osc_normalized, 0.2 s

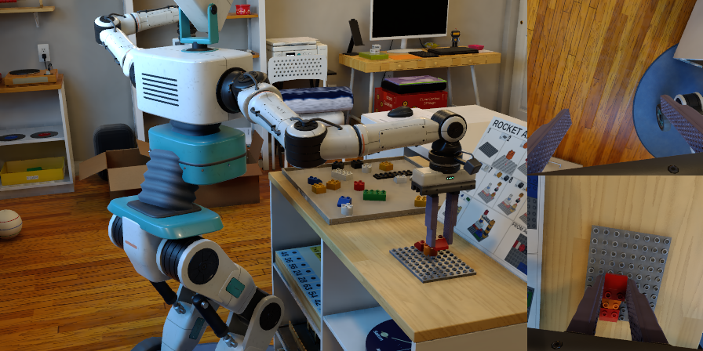R 189 -695 58, 0 0 -100, -89 45 0, 31. L 383 503 238, 0 0 -100, 0 -100 0, 128. Base. Camera -940 -1389 640, 63 71 -32, 74 -67 -3

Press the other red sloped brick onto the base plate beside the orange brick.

[-0.003, 0.000, -0.062, 0.000, 0.000, 0.000, 0.68, 0.000, 0.000, 0.000, 0.000, 0.000, 0.000, -1.00, 0.000, 0.000, 0.000]
